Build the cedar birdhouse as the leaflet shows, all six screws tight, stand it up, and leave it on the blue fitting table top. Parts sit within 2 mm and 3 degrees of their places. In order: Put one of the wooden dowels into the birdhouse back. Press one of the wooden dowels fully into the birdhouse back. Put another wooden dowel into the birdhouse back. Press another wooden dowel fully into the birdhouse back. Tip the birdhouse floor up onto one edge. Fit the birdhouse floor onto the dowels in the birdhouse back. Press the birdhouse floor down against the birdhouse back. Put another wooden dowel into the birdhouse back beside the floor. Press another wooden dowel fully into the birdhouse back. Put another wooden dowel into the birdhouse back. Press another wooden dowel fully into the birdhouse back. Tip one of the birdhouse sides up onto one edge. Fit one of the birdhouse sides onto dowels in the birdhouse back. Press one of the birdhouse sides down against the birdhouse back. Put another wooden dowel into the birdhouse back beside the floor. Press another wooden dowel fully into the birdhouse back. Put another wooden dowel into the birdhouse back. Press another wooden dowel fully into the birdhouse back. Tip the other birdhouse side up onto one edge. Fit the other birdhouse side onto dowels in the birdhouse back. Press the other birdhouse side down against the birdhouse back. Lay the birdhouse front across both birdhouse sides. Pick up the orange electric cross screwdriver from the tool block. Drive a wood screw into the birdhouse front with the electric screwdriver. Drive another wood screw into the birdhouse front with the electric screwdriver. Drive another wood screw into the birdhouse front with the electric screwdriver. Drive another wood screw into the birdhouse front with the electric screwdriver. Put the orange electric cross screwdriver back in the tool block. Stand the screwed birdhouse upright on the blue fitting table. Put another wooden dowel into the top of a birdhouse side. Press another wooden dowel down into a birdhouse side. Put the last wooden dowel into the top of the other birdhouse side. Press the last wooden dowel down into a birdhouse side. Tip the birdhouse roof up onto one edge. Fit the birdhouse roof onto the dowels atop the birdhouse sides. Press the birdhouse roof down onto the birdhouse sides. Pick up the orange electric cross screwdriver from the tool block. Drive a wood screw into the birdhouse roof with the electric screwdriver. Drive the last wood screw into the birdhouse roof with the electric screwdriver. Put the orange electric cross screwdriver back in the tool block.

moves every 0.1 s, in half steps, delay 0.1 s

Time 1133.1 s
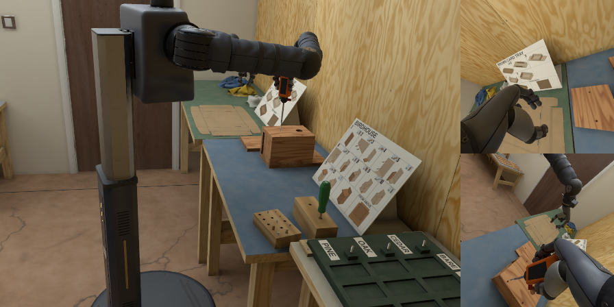C523 R561596639504600505446498584033t496519622i522563624m506571624r488578622l472568609e560554541 L530613726494600497425494434039t515481624i524426625m507425626r490460566l478461559e433553704

hold
R500502498
R502508498
R502514498
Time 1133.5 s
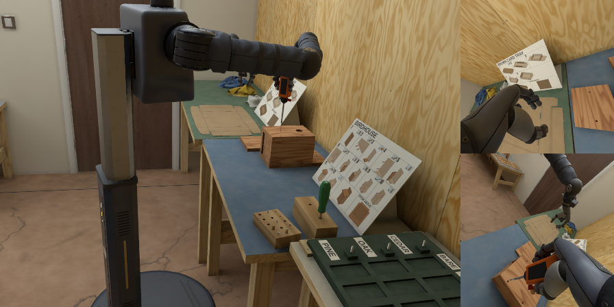C523 R561596639504600505446498584033t496519622i522563624m506571624r488578622l472568609e560554541 L530613726494600497425494434039t515481624i524426625m507425626r490460566l478461559e433553704

R502516498
R500516498
R500512498
R500510498
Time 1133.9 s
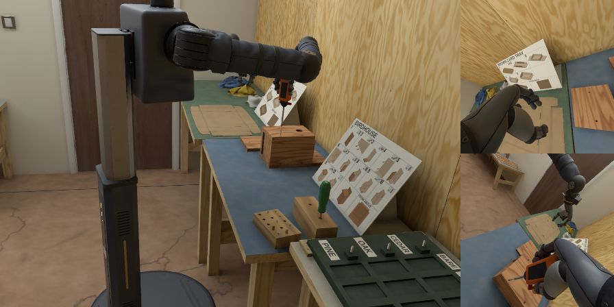C523 R562600639504600505446498584033t496519622i522563624m506571624r488578622l472568609e560556541 L530613726494600497425494434039t515481624i524426625m507425626r490460566l478461559e433553704

R500510498
hold
R500502500
hold
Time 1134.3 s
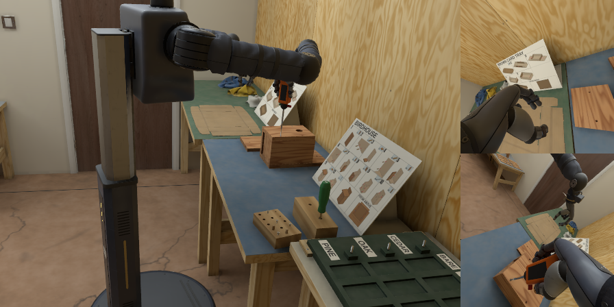C523 R562602639504600505446498584033t496519622i522563624m506571624r488578622l472568609e560557540 L530613726494600497425494434039t515481624i524426625m507425626r490460566l478461559e433553704

hold
hold
hold
R498496498
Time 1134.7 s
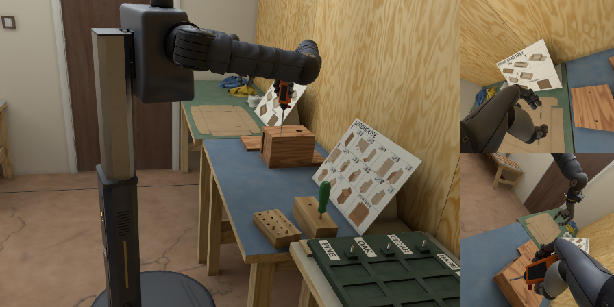C523 R562602639504600505446498584033t496519622i522563624m506571624r488578622l472568609e560558541 L530613726494600497425494434039t515481624i524426625m507425626r490460566l478461559e433553704

hold
R498496498
hold
hold
